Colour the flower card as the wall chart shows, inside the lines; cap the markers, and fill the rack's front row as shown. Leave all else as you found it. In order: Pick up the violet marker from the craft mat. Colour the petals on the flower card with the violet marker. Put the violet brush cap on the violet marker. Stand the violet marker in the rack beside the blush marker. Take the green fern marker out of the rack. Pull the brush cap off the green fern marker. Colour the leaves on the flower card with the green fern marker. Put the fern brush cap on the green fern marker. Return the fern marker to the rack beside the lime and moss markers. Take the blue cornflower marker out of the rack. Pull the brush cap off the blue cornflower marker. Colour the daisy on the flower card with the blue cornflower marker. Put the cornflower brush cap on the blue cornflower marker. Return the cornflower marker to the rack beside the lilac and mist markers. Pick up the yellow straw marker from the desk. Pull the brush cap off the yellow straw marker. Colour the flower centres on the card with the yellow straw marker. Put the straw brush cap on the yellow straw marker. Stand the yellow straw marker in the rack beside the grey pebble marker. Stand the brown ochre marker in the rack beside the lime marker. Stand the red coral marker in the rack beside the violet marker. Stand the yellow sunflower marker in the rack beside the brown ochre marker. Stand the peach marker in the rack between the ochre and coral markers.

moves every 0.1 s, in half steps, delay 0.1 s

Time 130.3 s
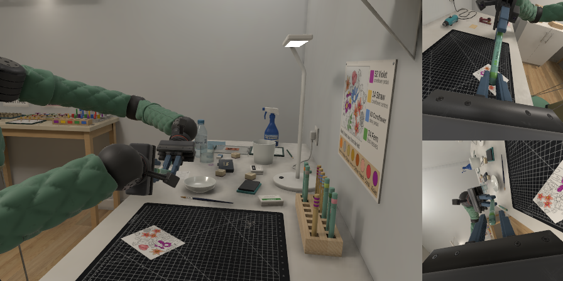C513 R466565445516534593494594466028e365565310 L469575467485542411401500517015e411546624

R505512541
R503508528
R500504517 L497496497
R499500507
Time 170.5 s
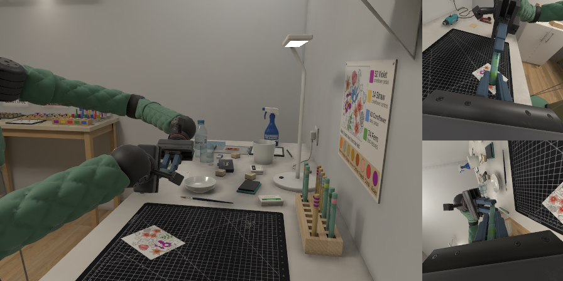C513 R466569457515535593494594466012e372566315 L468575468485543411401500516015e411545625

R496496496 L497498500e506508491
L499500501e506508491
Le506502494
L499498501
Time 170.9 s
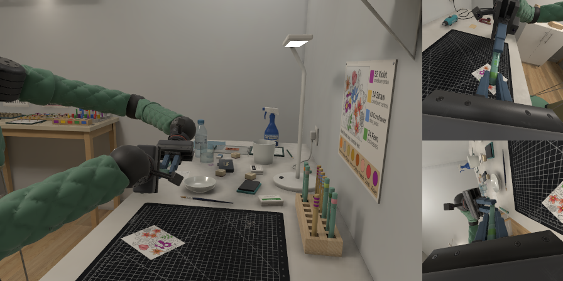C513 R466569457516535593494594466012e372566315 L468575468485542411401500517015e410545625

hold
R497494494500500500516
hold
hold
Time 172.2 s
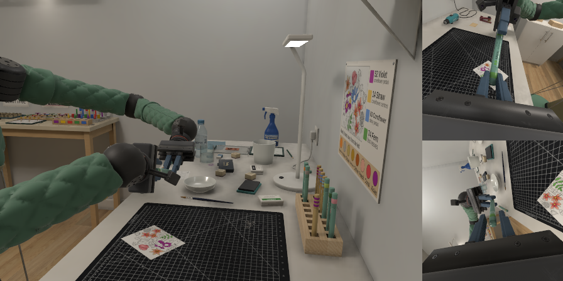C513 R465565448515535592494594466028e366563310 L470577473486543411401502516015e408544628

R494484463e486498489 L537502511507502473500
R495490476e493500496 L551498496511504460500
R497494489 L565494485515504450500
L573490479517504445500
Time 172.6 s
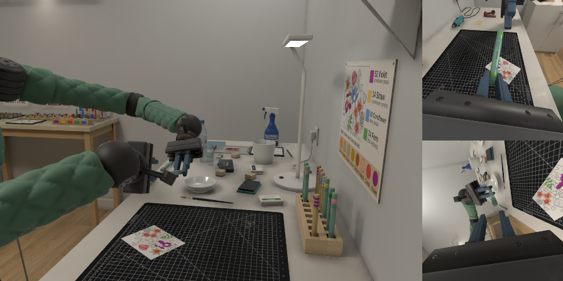C513 R464564442515535592494594466028e364562307 L479578474494550414404522519015e409543627

L577486475523508442500
L579486476524508443500
L576486476526510444500e551476447
L577486477529512444500e550470448
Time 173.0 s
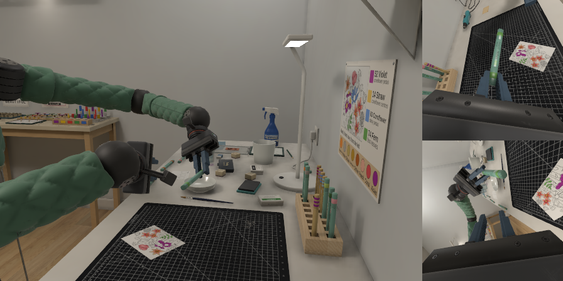C513 R464563442515535592494594466028e363562307 L498576469515563424426559534015e420537617

L577486477532512447500
L576486476533512449500
L576486479536514451500
L577486480540516453500
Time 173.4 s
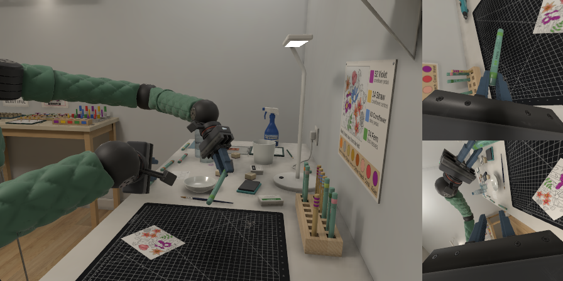C513 R464563442515535593494594466028e363562307 L514574465532570436453570553015e427532609

L575486480542516457500e550468426
L573484479543516458500e547462426
L575482477545518460500e545462421
L576484479547518462500e545468413
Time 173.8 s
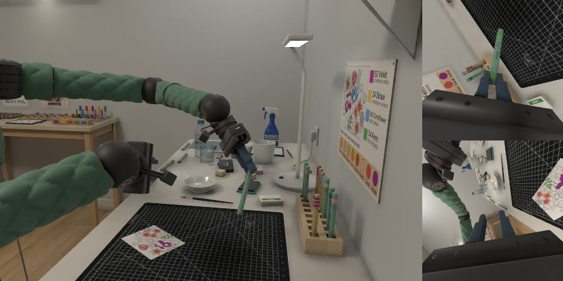C513 R464563442515535593494594466028e363561307 L531571460549574454483560578015e437524596

L575486480550516465500e541468412
L575484480550516468500e541466403
Re507502507 L573482482550516471500e536464402
L570484485548516477500e534466402
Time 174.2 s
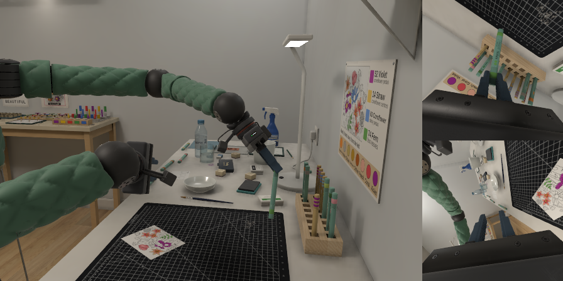C513 R464563442515535593494594466028e363561307 L548568456562574473506529595015e445515580

L566490486539512482500
L562490488529508487500
L556496491517504491500
L552500492506502497500
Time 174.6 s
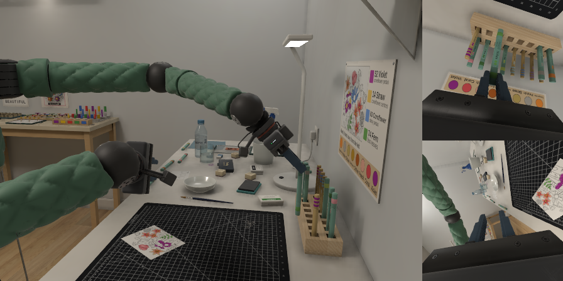C513 R464563442515535593494594466028e363561306 L564567452570570488516501599015e450509561

L551502493e514516436
L551500493500500500500
L544498492
L535500495
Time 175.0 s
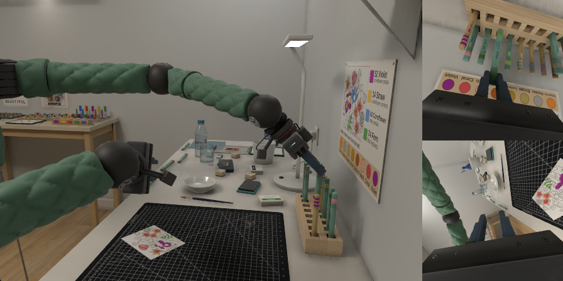C513 R464563442515535593494594466028e363561306 L574567450570571488517500599015e452510553

L524500498
L516498501
L507498501
hold
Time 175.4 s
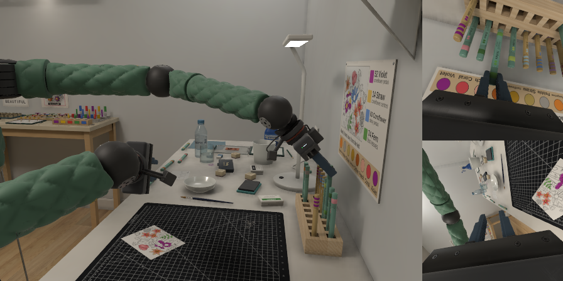C513 R464563442515535593494594466028e363561306 L580568449570571488517500599015e453512547

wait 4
L497496503
R499498504 L497496506
hold
L499496504
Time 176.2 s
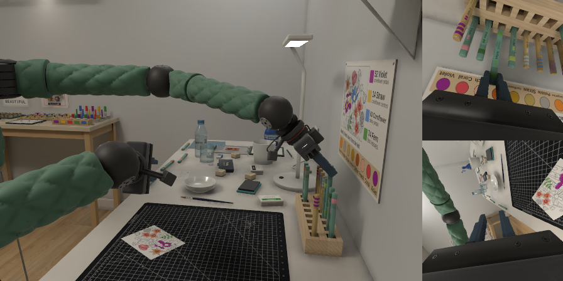C513 R464563442515535593494594466028e363561307 L580568450570571488517500599015e453512547

hold
hold
L497502503
L497508503
L497512503
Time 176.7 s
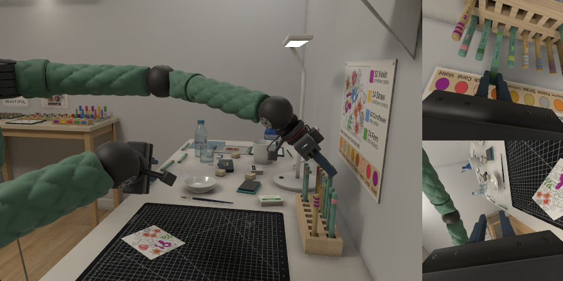C513 R464563442515535593494594466028e363561307 L580569450570571488517500599015e453512547

L499514501
L499518501e501516473
L496524501
L497528503
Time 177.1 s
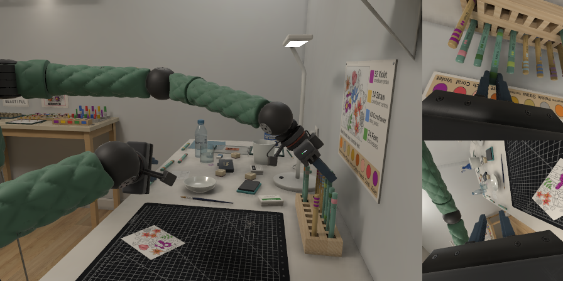C513 R464563442515535593494594466028e363561307 L580573450570571488517500599015e453514547

L497532503
L497524503
L497514503
hold
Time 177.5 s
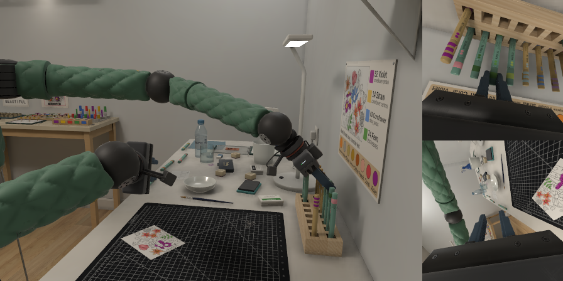C513 R464564442515535593494594466028e363561307 L580579450570571488517500599015e453517546

R497496503
hold
hold
L497498503500500500510
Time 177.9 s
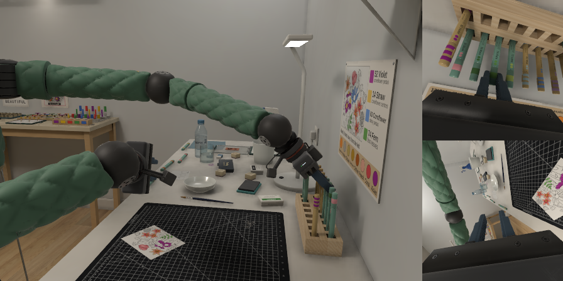C513 R464563442515535593494594466028e363561307 L580580450570571488517500599015e453517546

L497498503500500500509
hold
hold
hold
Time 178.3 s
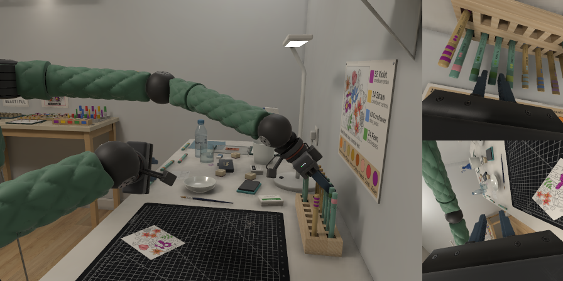C513 R464563442515535593494594466028e363561307 L580580450570571488517500599024e453517546

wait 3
L493492502
L489486503
L482476505
L475466509
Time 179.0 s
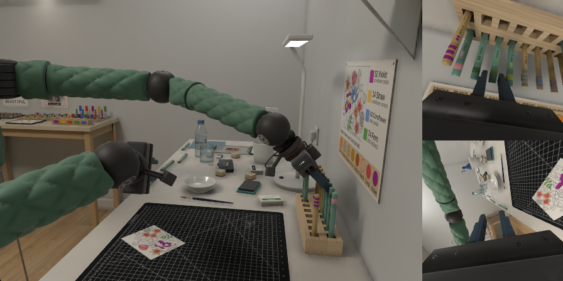C513 R464563442515535593494594466028e363561307 L578578450570571488517500599024e453517547

L472458517
L475454532500500500497e498482523
Re507506507 L488462555e495486531
L501472574e494494538
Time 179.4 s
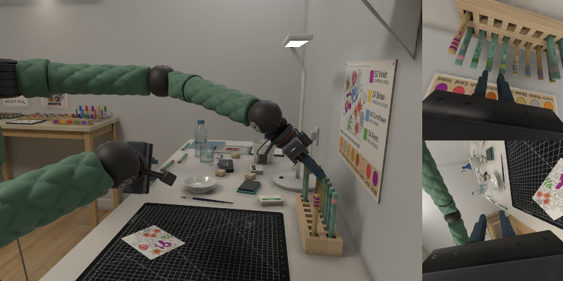C513 R464563442515535593494594466028e363560307 L574569457570570488517500599021e451510558

L516492587e491508538
R500496503 L526500589
L524512570
L518518548
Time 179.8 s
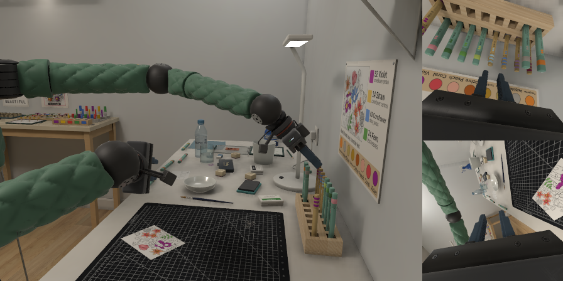C513 R464563442515535593494594466028e364561306 L578569473570571488517500599021e449510567

L512518528
L506514511
L501504501
hold
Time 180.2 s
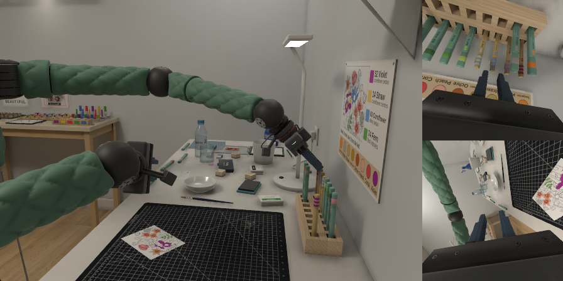C513 R464563442515535593494594466028e364561306 L581573478570571488517500599021e448514569

hold
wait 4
L499496499
hold
hold
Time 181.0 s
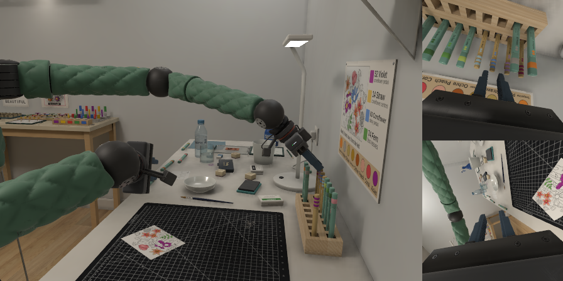C513 R464563442515535593494594466028e364561306 L581573477570571488517500599021e448514569

L496498501
hold
hold
L500500500
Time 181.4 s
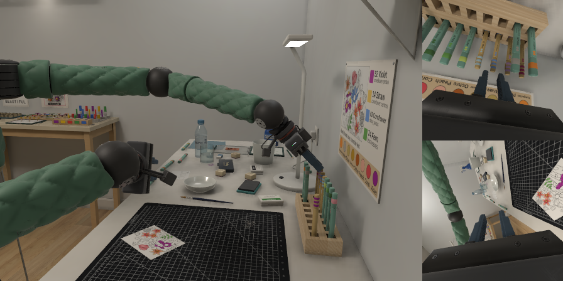C513 R464563442515535593494594466028e364561306 L580573477570571488517500599021e448514569

L501504499
L504510499
L506514500
L508518500e508516463
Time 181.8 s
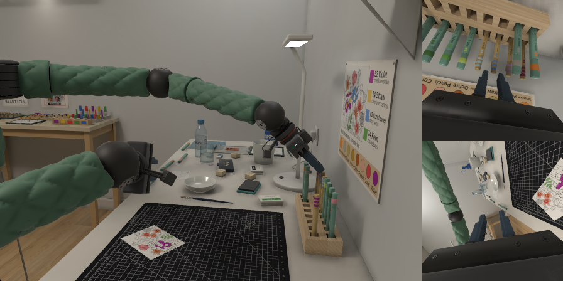C513 R464563442515535593494594466028e364561306 L581575477570571488517500599021e449515567

Re506514511 L508520500
L506518500
L503520500
R500492500501500499500 L504506499
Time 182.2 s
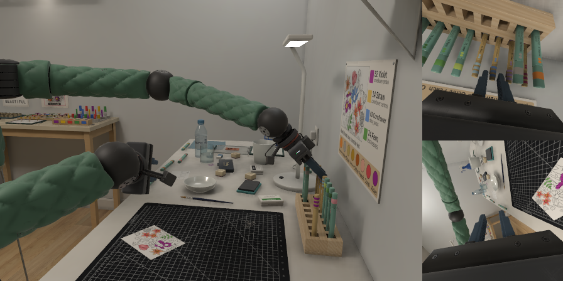C513 R464564443515535593494594466028e363562307 L583580477570571488517500599021e449517565

L500506500
hold
hold
L499496501500500500479
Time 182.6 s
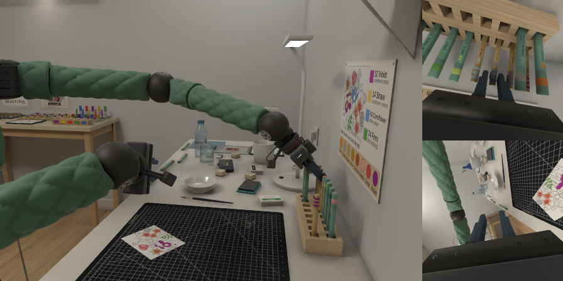C513 R464563442515534593495594466028e363562307 L584582476570571488517500599021e450518564

hold
hold
hold
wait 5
R497494492 L497492503
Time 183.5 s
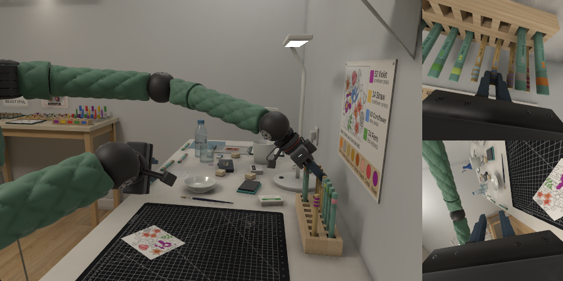C513 R464563442515534593494594466028e363562307 L584582476570571488517500599014e450518563

R495490482 L497486503
R495488473 L499474501e505496477
R495486473 L497464500
R497490480 L493458502
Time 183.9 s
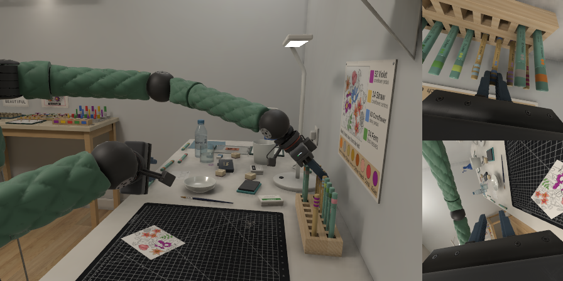C513 R464562438515534593494594466028e361561305 L585579476570571488517500599014e450517564

R498494487 L486460503
R500498500 L473464505
R500500508 L459470508
R499500510 L442478514e492490534
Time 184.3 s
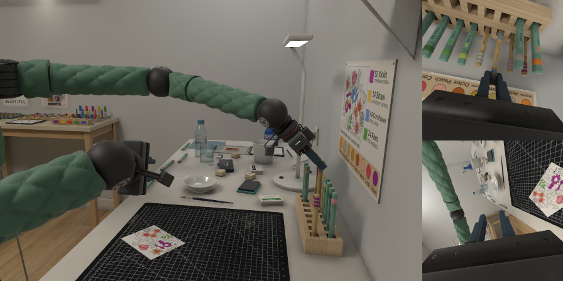C513 R464561436515534593495594467028e360561304 L580571477570571488517500599014e448512570

L428486514496500501500e489492543
L421494513490498504500
L418496507482494510500
L417504503469490515500
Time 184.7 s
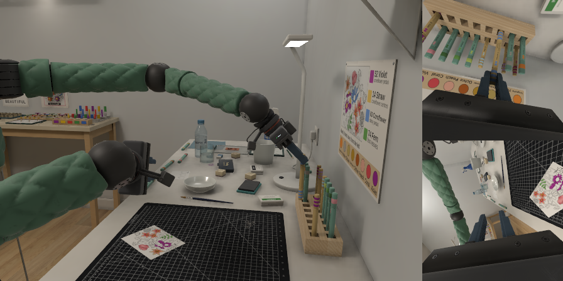C513 R464561436515534593495594466028e360561304 L565568479569571485516505599014e443511584

L418506499459488519500e478532548
L417512497452486526500e477536547
L415508493448482531500e475538546
L414512492448482533500e474544544
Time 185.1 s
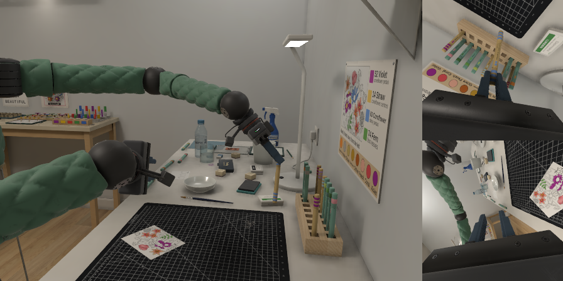C513 R464562436515534593495594466028e360561305 L547570479559575470502537593014e437517597

L416508492450482535500e471542544
L414508494451482539500e470542543
L412508493453482543500e471538539
L414506492454482545500
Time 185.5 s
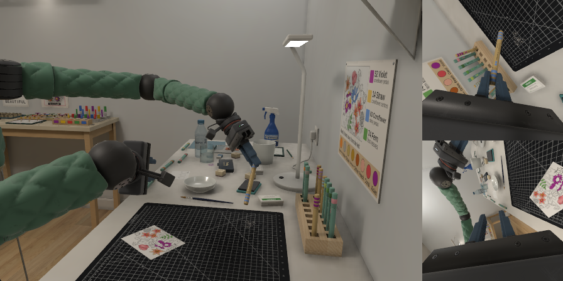C513 R464561437515534593494594466028e360561305 L532572477547574452480562576014e431522606

L414508492457482547500
L414508494461484549500
L412506493463486550500e474536525
L412506493466486553500e474532525
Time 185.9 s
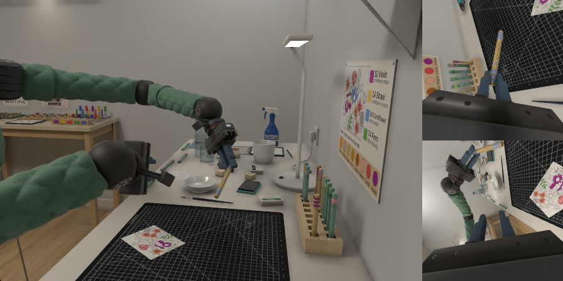C513 R464562437515534593494594466028e360561305 L511574476528569433444568547014e421530617

L415504496468486553500e476534519
L414506494471488556500e476536519
L414504494473490557500e478538515
L414504494476492560500e479536513
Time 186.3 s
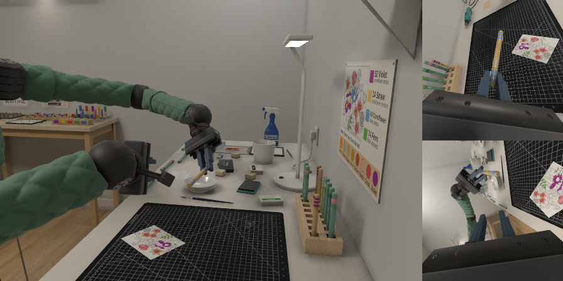C513 R464562437515534593495594466028e360561305 L495576475511561422419552529014e416534622

L412504496478494560500
L421500490484496554500
L432496481487496545500
L449492475492498534500
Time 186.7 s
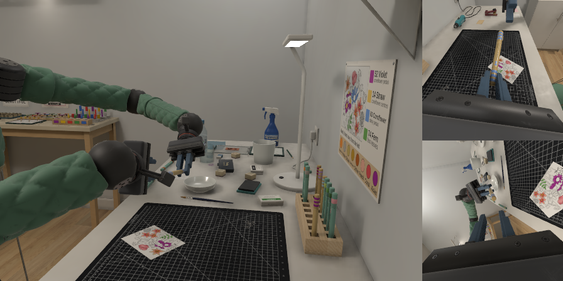C513 R464562437515534593494594466028e360561305 L477577474492549413403517518014e411540626

L464490474495500523500
L480488475
L490490479
L497492489500500500500
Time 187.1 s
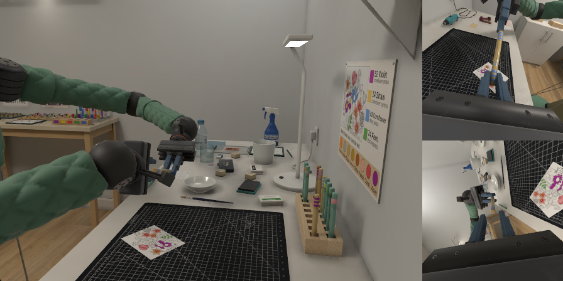C513 R464562437515534593494594466028e360561305 L469576468485543411401500517014e411542625

L499496496
hold
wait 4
R497496497
hold
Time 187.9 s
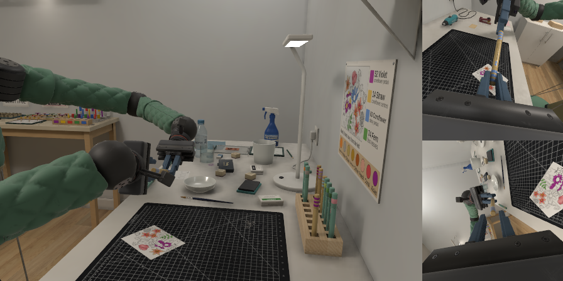C513 R464562437515534593494594466028e360561305 L469575467485542411401500517014e412542624

hold
hold
R499500504
R499502510500502500500
R502506521
